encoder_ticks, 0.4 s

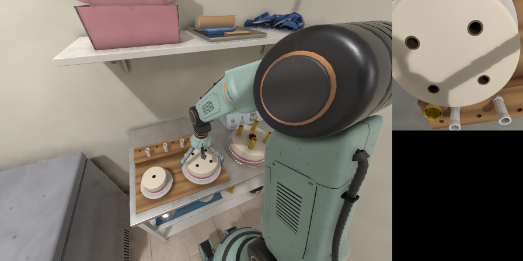R joints -4 11 119 -1 43 -40, 389 30 140, 0 0 -100, 71 70 0, 142, tips 0 -108 127, 96 55 129, -96 55 128. Torso joints 280. Base. Head -21 45. Camera 48 181 683, 66 -25 -71, -36 -93 0
1999,2169,3404,2036,2535,1596,142,0,-108,127,96,55,129,-96,55,128,280,0,0,2048,1811,2561

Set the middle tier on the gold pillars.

2013,2175,3406,2039,2526,1580,142,0,-109,127,96,55,129,-95,55,128,280,0,0,2048,1811,2561
